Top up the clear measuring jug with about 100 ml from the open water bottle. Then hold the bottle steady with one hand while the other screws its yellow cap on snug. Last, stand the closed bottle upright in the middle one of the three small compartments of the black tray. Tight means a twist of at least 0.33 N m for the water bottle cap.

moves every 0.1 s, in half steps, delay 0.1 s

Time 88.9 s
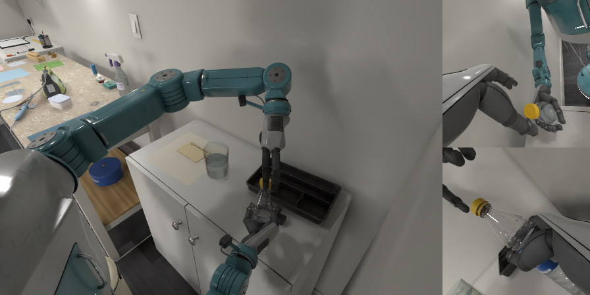C536 R522637365490501599599500510008t515534621i520563622m504551622e462634256 L525602362496598482505518598080t515499625i521406627m504402626e464567407

L502508508493472507500t500491500i500507499m500512500
L502508508493470507500t500489500i500511500m500512500
L502508508494468509500t500488500i500512500m500512500
L502508508492468510500t500490500i500512500m500512500
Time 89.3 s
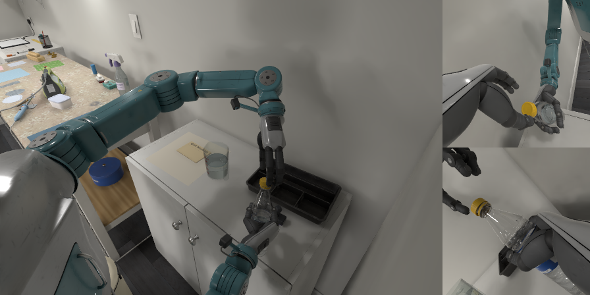C536 R522637365490501599599500510008t515534621i520563622m504551622e462634256 L525604363494597476483522596056t515487625i521417626m504416626e459569411

L502508510491470508500t500499500i500502500m500502500
L500508508493470507500t501489498i500508499m500505499e472504522
Re498502500 L501514504496470509500t500499500i500503500m500503500e473500518
L500518500496472509500t500494499i500506499m500505499e476500515
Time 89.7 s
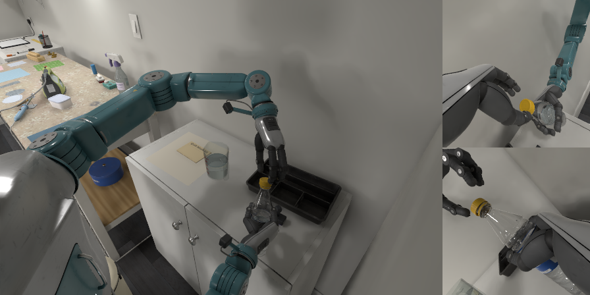C536 R522637365490501599599501510008t515534621i520563622m504551622e462635256 L526606364494595471461525589040t516479624i521425625m504423625e453571415

L499520496497476507500t501486497i500511498m500508499e480500512
L499524494501478506500t500502500i500499500m500501500e480508512
L501520494501482506500m500498501e487506509
L501516494501488504500t499510502i500493502m500496501
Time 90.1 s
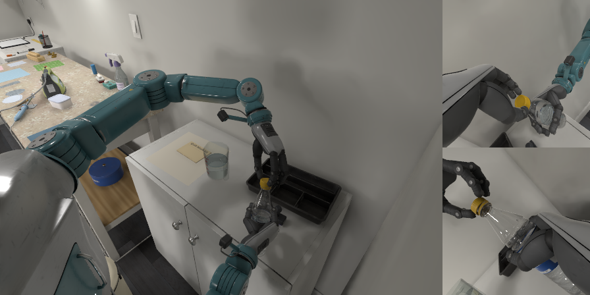C536 R522637365490501599599501510008t515534621i520563622m504551622e462635256 L526610363494595469446523581036t515478624i521427625m504427625e449571418

hold
L500502500500498500500t500502500i500499500
L500500500
Rt500514496
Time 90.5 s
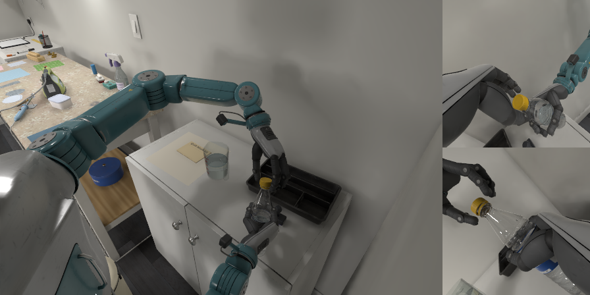C536 R522637365490501599599500510008t515534621i520563622m504551622e462635256 L525611363494595469444523580043t515482625i521425625m504425626e449571418

L500500500t500499500
hold
hold
Lt500495500i500505500m500505500
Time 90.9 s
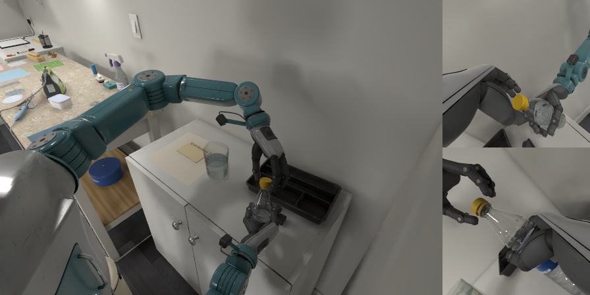C536 R522637365490501599599501510008t515533621i520563622m504551622e462635256 L525611363495595469444523580042t515482624i521425625m504425626e449571418

Lt500495500
Lt500495500m500506500
Lt500496500i500505500m500506500
Lt500496500i500505500m500506500
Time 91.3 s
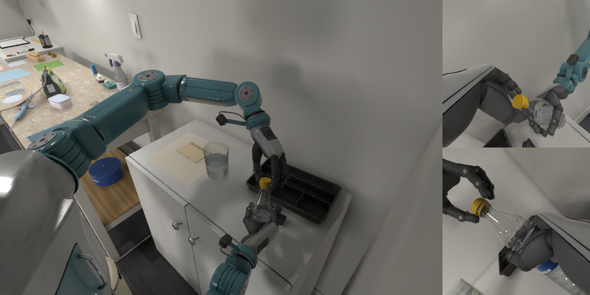C536 R522637365490501599599501510008t515533621i520563622m504551622e462635256 L525611363495595469444523580032t515477625i521430625m504431626e449571418

Lt500501500m500506500
Lt500501500i500505500m500506500
Li500505500m500501500
L500500500i500505500
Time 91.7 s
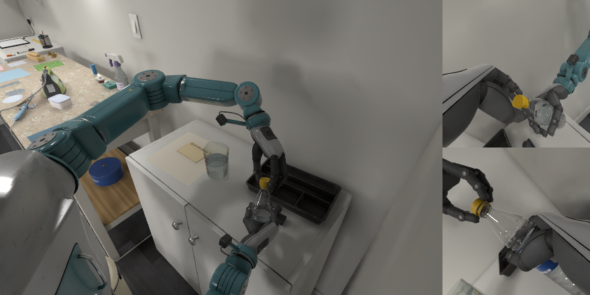C536 R521637365490501599599501510008t514533621i520563622m504551622e462635256 L525611363495595469444523580027t515478625i521435626m504436626e449571418

Lt500493499i500502499m500503499
Lt501482496i500509497m500507498
Lt502480495i500510496m500508497
Lt502479494i499512496m500508497
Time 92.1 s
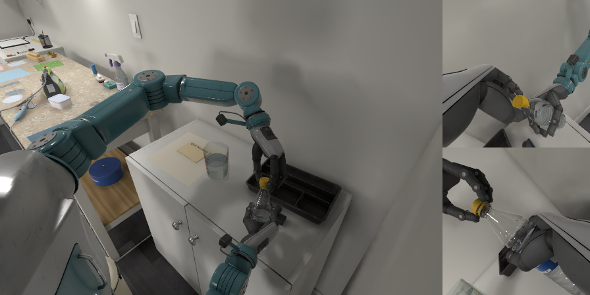C536 R522637365490501599599501510008t514533621i520563622m504551622e462635256 L525611363495595469444523580024t515475624i521436625m504437626e449571418

Lt502479494i499513496
Lm501508497
hold
hold
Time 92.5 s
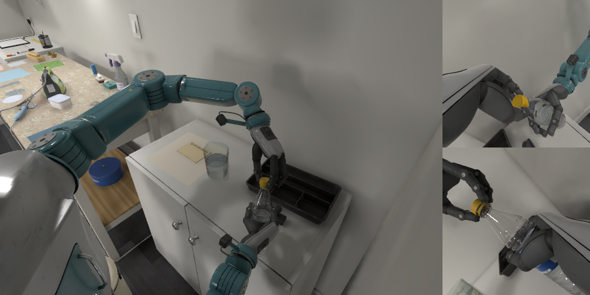C536 R522637365490501599599501510008t514533621i520563622m504551622e462635256 L525611363495595469444523580023t515475624i521437625m504437626e449571418

hold
hold
hold
hold
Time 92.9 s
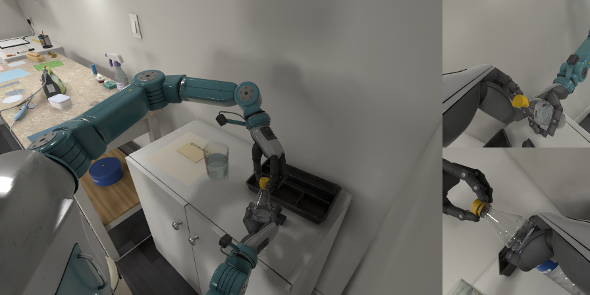C536 R522637365490501599599501510008t514533621i520563622m504551622e462635256 L525611363495595469444523580023t515475624i521437625m504437626e449571418

hold
hold
hold
hold
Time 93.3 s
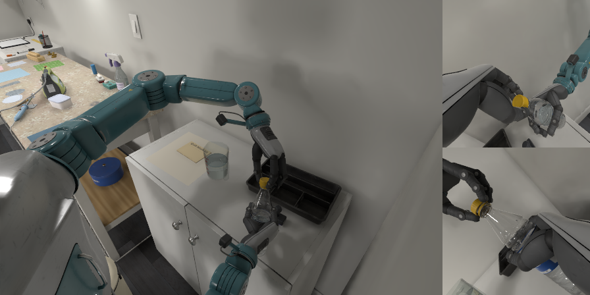C536 R522637365490501599599501510008t514533621i520563622m504551622e462635256 L525611363495595469444523580023t515475624i521437625m504437626e449571418

hold
L500498500
hold
hold
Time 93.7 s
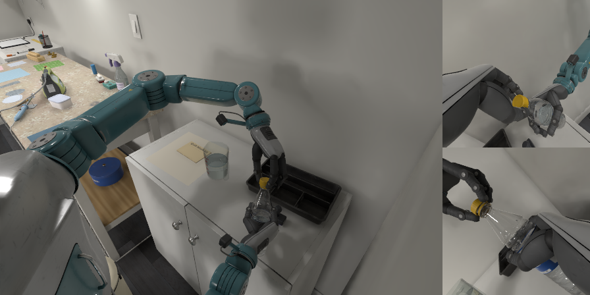C536 R522637365490501599599501510008t514533621i520563622m504551622e462635256 L525611363494595469444523580023t515475624i521437625m504437626e449571418

Rt500508498i500496500
Rt500501500i500499500
Rt500499500i500501500m500501500
Rt500499500i500501500m500502500
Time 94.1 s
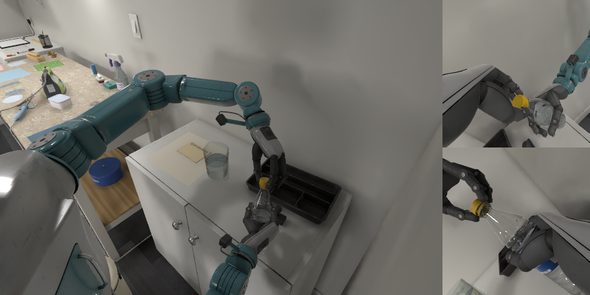C536 R522637365490501599599501510013t515530622i520565623m504551622e462635256 L525611363494595469444523580023t515475624i521437625m504437626e449571418

Rt500500499i500501500m500503500
Rt500500499i500502500m500504500
Rt500492501i500511501m500515501
Rt500483502i500521502m500524502
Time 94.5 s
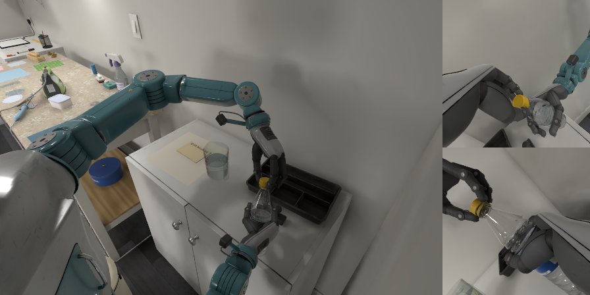C536 R522637365490501599599500510021t515527622i520569623m504557622e462635256 L525611363494595469444523580023t516475624i521437625m504437626e449571418

Rt500474502i501527501m500527503
Rt500474501i501524501m500525502
Rt500485501i501512501m500519501
Rt500495500i500504500
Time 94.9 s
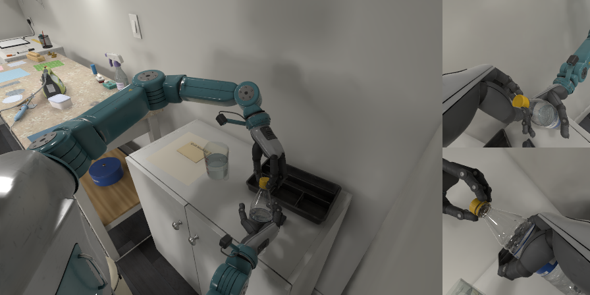C536 R522637365490501599599500510079t515499624i521599625m504588625e462635256 L525611363494595469444523580023t516475624i521437625m504437626e449571418

Ri500497500
Ri500496500
Ri500496500
hold
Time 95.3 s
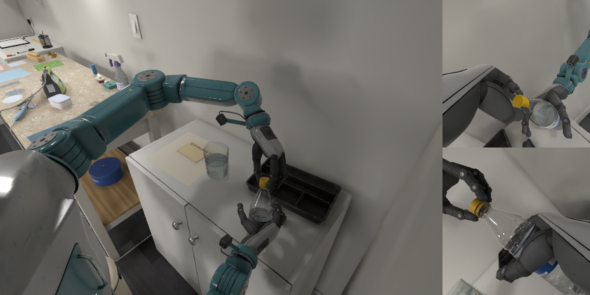C536 R522637365490501599599500510079t515500624i521595625m504593625e462635256 L525611363494595469444523580023t516475624i521437625m504437626e449571418

hold
hold
hold
hold
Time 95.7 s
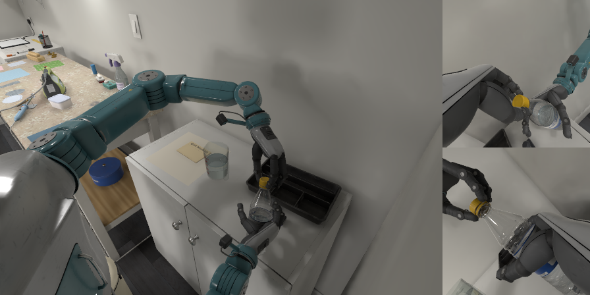C536 R522637365490501599599500510078t515500624i521593625m504593625e462635256 L525611363494595469444523580023t516475624i521437625m504437626e449571418

hold
hold
hold
L500496498502500500500
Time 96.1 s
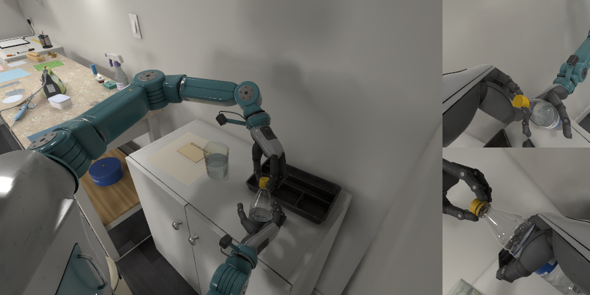C536 R522637365490501599599500510078t515500624i521593625m504593625e462635256 L525611363494595469444523580023t516475624i521437625m504437626e449571418

L499494496504500499500
R500498500 L499490494506500499500
R500494500 L496490491510500498500t500480494m500509496
R500492500 L495490487514500497500t501477493i499515495m501510496
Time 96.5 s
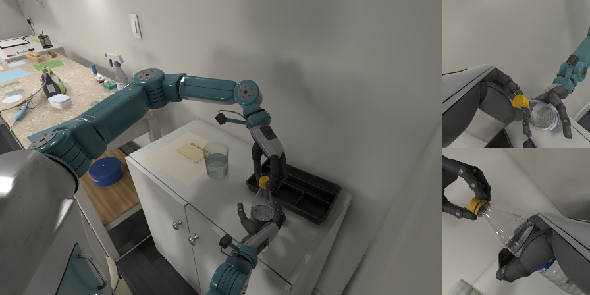C536 R522637365490501599599501510078t515500624i521594625m504593625e462635256 L525609362495596474444519581023t516475624i521436625m504437626e449570418

R500492500 L497492484518500497500t501474491i499517493m501511495
R500492500 L497492482520500496500t502471490i499519493m501512495
R500494500 L495494483520500496500
R500496500 L494494481520500496500i499518493
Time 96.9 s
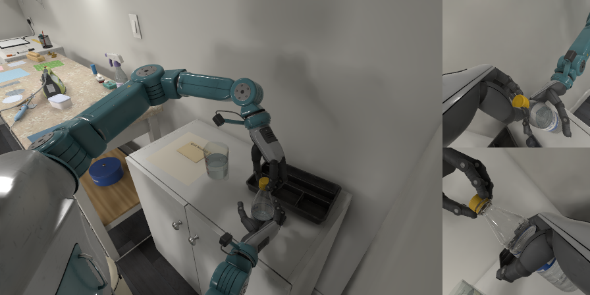C536 R522635365490501599599500510078t515500624i521594625m504593625e462635256 L524608359498599487445510583023t515475624i522437625m504437625e450566417

L495498483518500497500
L497498486514500497500
L498498490510500498500
L498500492508500498500
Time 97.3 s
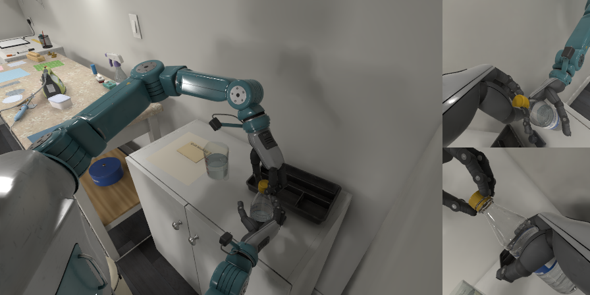C536 R522635365490501599599500510078t515500624i521594625m504593625e462635256 L524608356500600498445502583023t514475624i523438625m504437625e451563415

L497502496
L500502498502500500500
L500502500t504471490
L500504500
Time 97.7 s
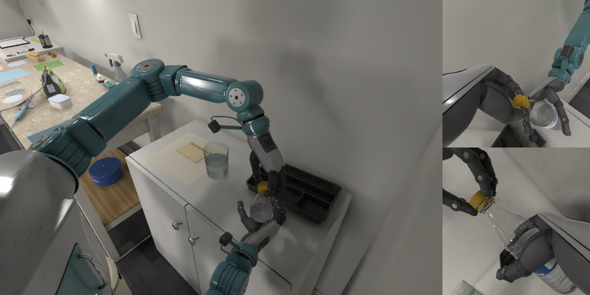C536 R522635365490501599599500510078t515500624i521594625m504593625e462635256 L524609356500600500445500583023t514475624i523438625m504437625e452563415

hold
hold
hold
Rt500506500i500495500m500495500
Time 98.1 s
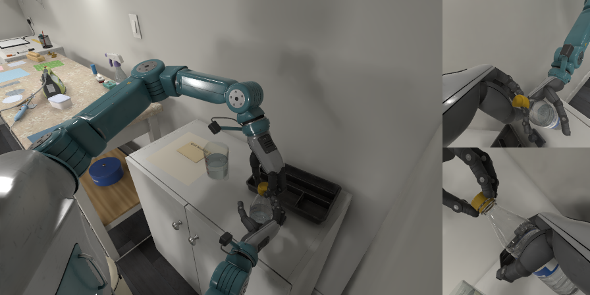C536 R522635365490501599599500510078t515500624i521594625m504593625e462635256 L523609356500600500445500583023t515475624i523438625m504437625e452563415

hold
R502498500t500506500i500495500m500495500
Rt500506500i500495500m500495500
R500500500t500505500i500495500m500495500 Lt505471490
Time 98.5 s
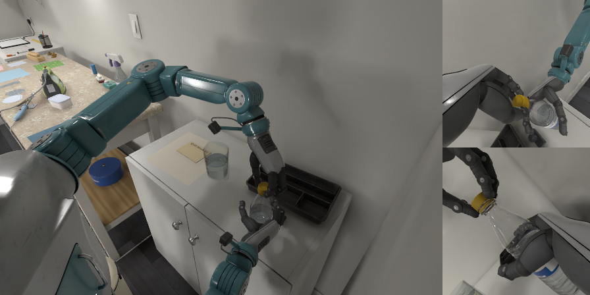C536 R522635365490501599599500510066t515506624i521588625m504587625e462634256 L524609356500600500445500583023t515475624i523438625m504437625e452563415

Rt500505500i500495500m500495500
Rt500505500i500495500m500495500
Rt500505500i500495500m500495500
Rt500504500i500495500m500495500
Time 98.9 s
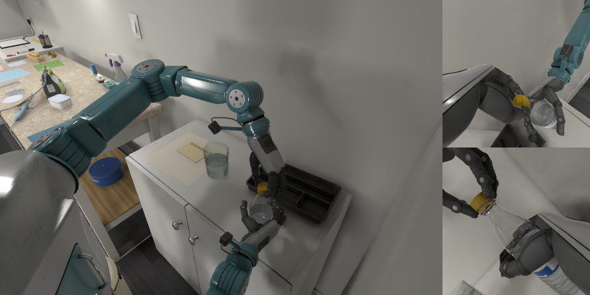C536 R522635365490501599599500510054t515512624i521582625m504581625e462634256 L524609356500600500445500583023t517475624i523438625m504438625e452563415

Rt500504500i500495500m500495500
Rt500504500i500495500m500495500
Rt500504500i500495500m500495500
Rt500504500i500495500m500495500
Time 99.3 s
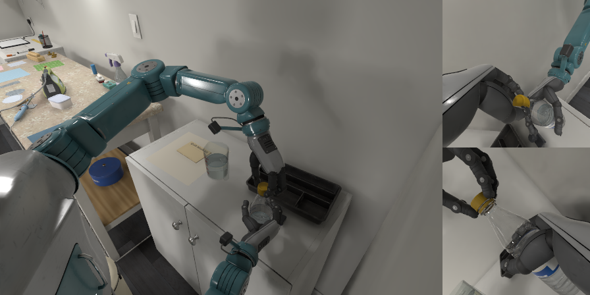C536 R522635365490501599599500510043t515517624i521576625m504575625e462634256 L524609356500600500445500583023t517475625i523438625m504438625e452563415

Rt500504500i500495500m500495500 Lt502470490i497518493m500510496
Rt500504500i500495500m500495500
Rt500499500i500501500m500495500
Rm500495500
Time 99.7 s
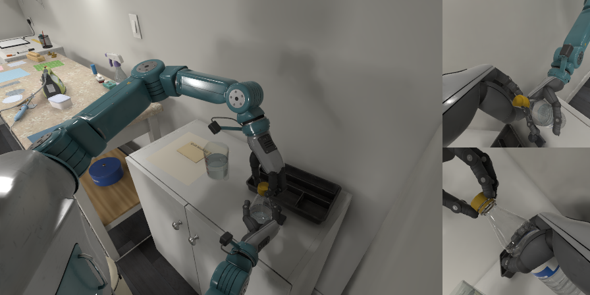C536 R522635365490501599599501510036t515519624i521572625m504569625e462634256 L523609356500600500445500583023t517475625i520437625m504438625e452563415

Rm500495500
Rm500495500
Rm500495500 Lt501470489i500518493m501510495
Rm500495500
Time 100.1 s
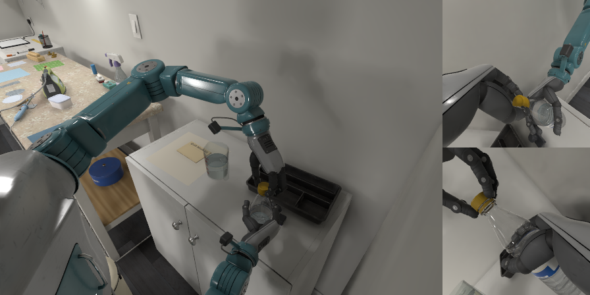C536 R522635365490501599599500510036t515518624i521574625m504563625e462634256 L523609356500600500445500583023t517475625i520437625m503438625e452563415

Rm500495500
Rm500495500
Rm500494500
Rm500494500
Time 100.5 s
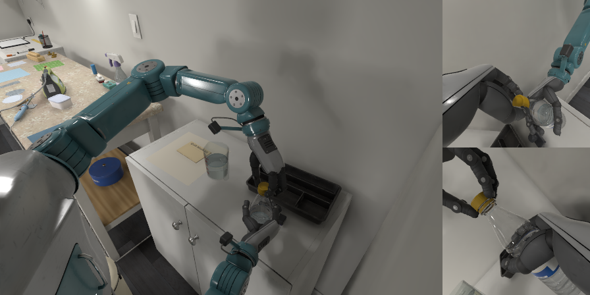C536 R522635365490501599599500510033t515518624i521574625m504558626e462634256 L523609356500600500445500583023t516475624i521437625m504438625e452563415

Rt500506500i500497500m500499499
Rt501519497i500489498m500497497
Rt502529493i500483496m500494496
Rt502528491i500483495m501491495 Lt500471490
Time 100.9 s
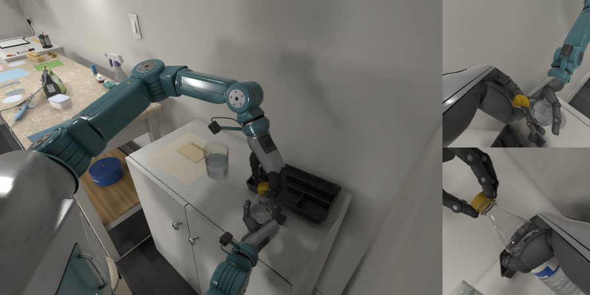C536 R522635365490501599599500510020t515526623i521568624m504555624e462634256 L524609356500600500445500583023t516475624i521437625m504438625e452563415

R502500500t502524492i499485496m501488495
Rt502520494
Ri499490498m500491497
Ri500492498
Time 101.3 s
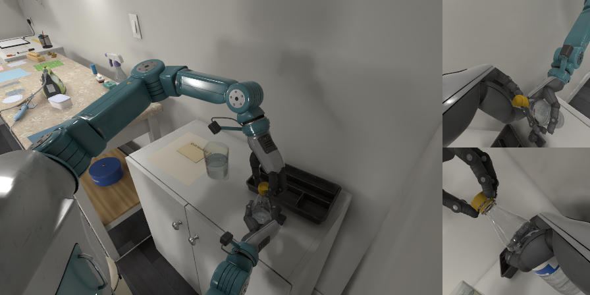C536 R522635365490501599599500510011t515531622i520561622m505551623e462634256 L524609356500600500445500583023t516475624i521437625m504438625e452563415

hold
hold
hold
hold
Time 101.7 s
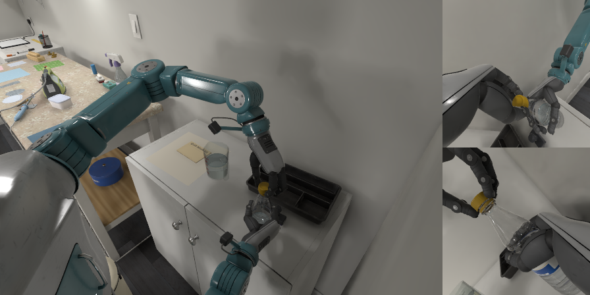C536 R522635365490501599599500510011t515530622i521561622m505551623e462634256 L524609356500600500445500583023t516475624i521437625m504438625e452563415

hold
hold
hold
hold
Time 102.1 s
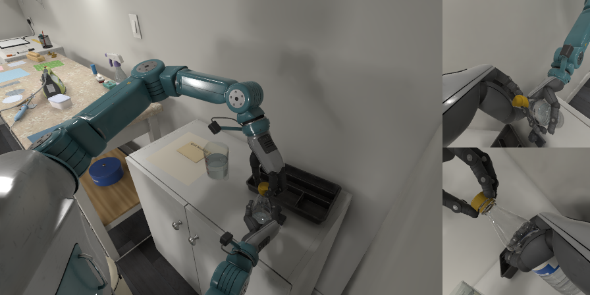C536 R522635365490501599599500510011t515530622i521561622m505551623e462634256 L524609356500600500445500583023t516475624i521437625m504438625e452563415

hold
hold
hold
hold
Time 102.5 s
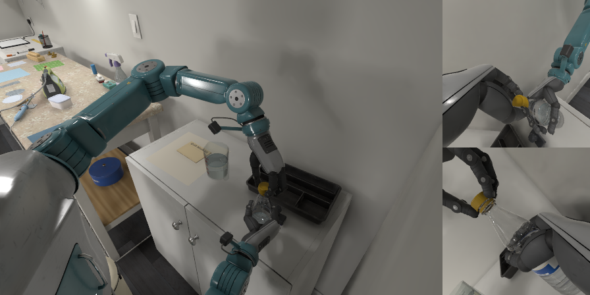C536 R522635365490501599599500510011t515530622i521561622m505551623e462634256 L524609356500600500445500583023t516475624i521437625m504438625e452563415

hold
hold
R500502500t503521493m500494497 Lt499471490
R500504500
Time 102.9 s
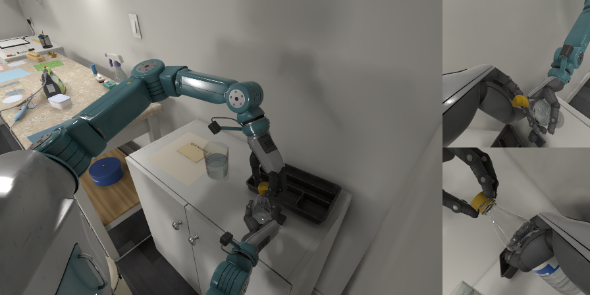C536 R522635365490501599599500510011t515530622i521561622m505551623e462634256 L524609356500600500445500583023t516475624i521437625m504437625e452563415

R500506500
hold
L500498498
hold
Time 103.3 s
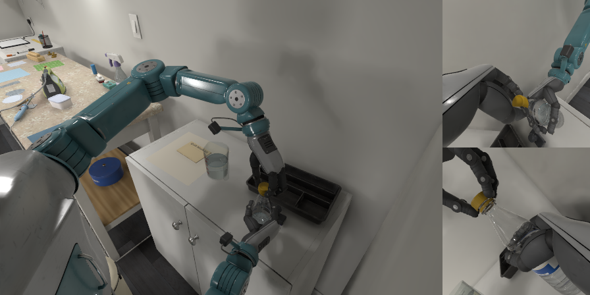C536 R522635365490501600600500510010t516531622i521561622m504551623e462634256 L524610356500600500444500583023t515475624i521437625m503437625e452563415

hold
hold
L498498500500518500500
L498498502500534500500
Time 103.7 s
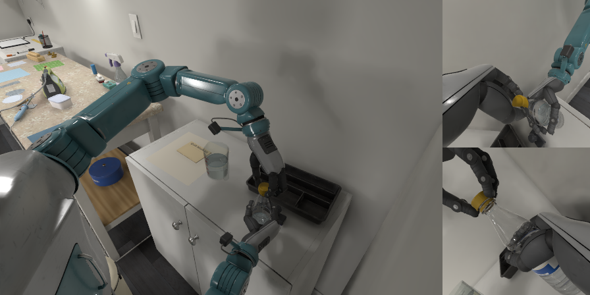C536 R522635365490501600600500510010t516531622i521561622m504551623e462634256 L523610356500600500448500585023t515475624i521437625m503437625e452564415

L500498502500540500500
L502498500502542500500
R500504498 L500498500502542500500
L500498500500542502500t494471489
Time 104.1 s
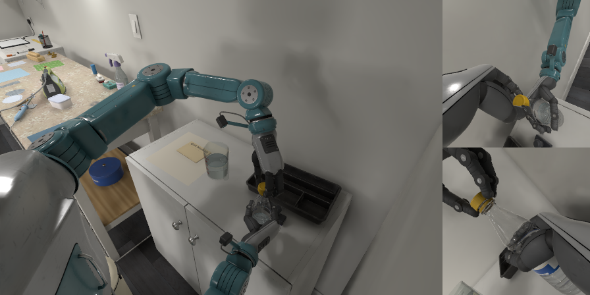C536 R522635365491501600600500509010t516531622i521561622m504551622e462635257 L524610356500600500474500597022t521475625i520436625m503439625e457566412

L500498502500542502500
Rt501519494m500495498 L502498502500540500500e528498476
L500498500500528500500t490472489m502509496
Lt488473489i500520492
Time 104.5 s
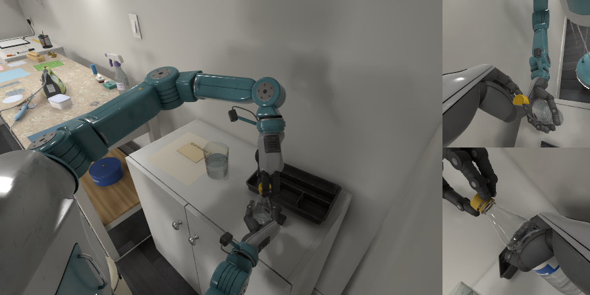C536 R522635365491501600600500509009t516531622i521561622m504550622e462634257 L524610356500600499499501600021t523473624i520436625m503439625e462566408

L500498500502504500500
Lt486473489
hold
L500498500500510500500t485472490i499519493m501509497
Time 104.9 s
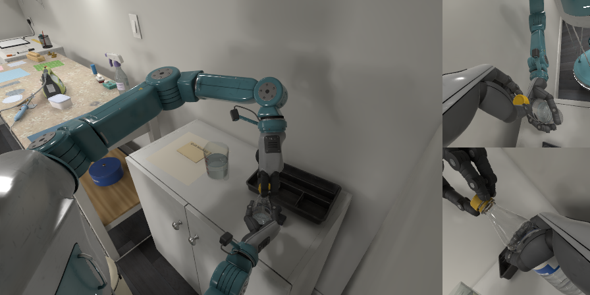C536 R522635365491501600600500509009t516532622i521561622m504550622e461635257 L524610356500600500499500600021t523474624i521437625m504439625e462566408

L500498502500524500500t484472489
L502498500502534500500
L502498498502536502500
L500498500500530502500
